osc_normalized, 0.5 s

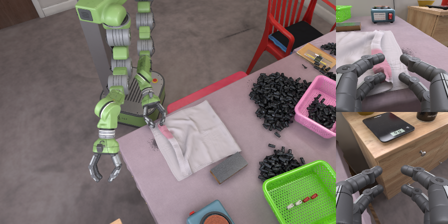R 280 -892 163, 17 -81 -56, -98 -21 0, 29, tips 18 -23 147, 18 22 147, -18 23 146, -18 -23 147. L 376 -542 30, 52 -82 -24, -84 -54 -1, 24, tips 18 20 147, 18 -20 147, -18 -20 146, -18 20 147. Camera 583 -1133 1087, -14 53 -84, 97 26 0

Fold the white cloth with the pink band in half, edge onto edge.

[0.000, 0.000, 0.000, 0.000, 0.000, 0.000, 0.54, 0.000, 0.000, 0.000, 0.000, 0.000, 0.000, 0.000, 0.000, 0.000, 0.000, 0.000, 0.000, 0.014, 0.017, 0.175, 0.000, 0.000, 0.000, 0.62, 0.000, 0.000, 0.000, 0.000, 0.000, 0.000, 0.000, 0.000, 0.000, 0.000, 0.000, 0.000]
